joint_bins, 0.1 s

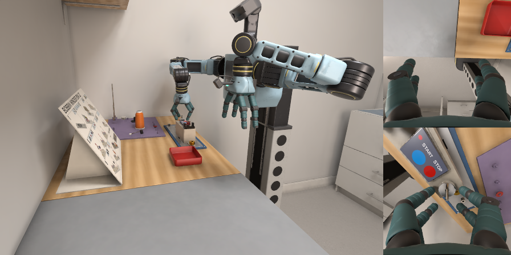R joints 90 49 -97 132 -90 94 -66, 318 -158 101, -9 -14 -99, 86 -52 0, 43, tips 18 -30 131, 19 29 132, -19 28 131, -19 -28 131. L joints 99 103 -77 138 -75 106 -54, 285 361 219, 0 0 -100, 0 -100 0, 112, tips 19 66 131, 19 -66 131, -19 -66 131, -19 66 131. Torso joints 680. Base. Camera 658 1001 406, -30 -91 -29, -95 31 2

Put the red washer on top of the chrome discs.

132 129 133 128 136 132 129 82 128 131 127 128 123 126 128 124 127 128 132 127 128 128 128 128 128 128 128 255 128 128 128 128 128 128 128 128 128 128 128 128 128 128 128 128
